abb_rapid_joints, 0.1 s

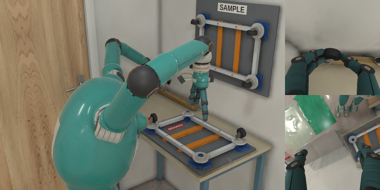R joints -4 140 51 101 139 -95 -46, 366 -243 1191, 0 0 -100, 0 100 0, 126, tips 0 -75 146, 12 74 147, -12 74 147. L joints 55 117 -84 82 -28 7 -118, 426 779 948, 67 35 -65, 46 -89 -1, 37, tips 0 27 144, 12 -28 146, -12 -26 146. Torso joints 446. Base. Camera 54 -1304 1691, 9 92 -38, 99 -11 -3
T_ROB_R: MoveAbsJ [-4.3,140.0,50.6,101.3,138.7,-94.7,-46.0], vmax, fine, tool0;
T_ROB_R: g_MoveTo 126.1;
T_ROB_R: Set_thumb [0.0,-74.9,145.6];
T_ROB_R: Set_index [11.5,73.6,146.7];
T_ROB_R: Set_middle [-11.5,73.6,146.7];
T_ROB_L: MoveAbsJ [55.0,117.3,-83.7,82.1,-27.5,6.6,-118.3], vmax, fine, tool0;
T_ROB_L: g_MoveTo 36.6;
T_ROB_L: Set_thumb [0.0,26.7,143.8];
T_ROB_L: Set_index [11.5,-28.0,146.3];
T_ROB_L: Set_middle [-11.5,-26.0,146.1];
Set_torso [445.6];
Set_base [0.0,0.0,0.0];

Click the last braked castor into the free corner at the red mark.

T_ROB_R: MoveAbsJ [-4.2,139.9,50.6,101.4,138.7,-94.7,-46.0], vmax, fine, tool0;
T_ROB_L: MoveAbsJ [32.0,120.5,-63.5,89.1,-37.2,1.2,-103.0], vmax, fine, tool0;
T_ROB_L: g_MoveTo 21.5;
T_ROB_L: Set_thumb [0.0,-4.2,130.8];
T_ROB_L: Set_index [11.5,0.1,136.1];
T_ROB_L: Set_middle [-11.5,-1.0,136.9];
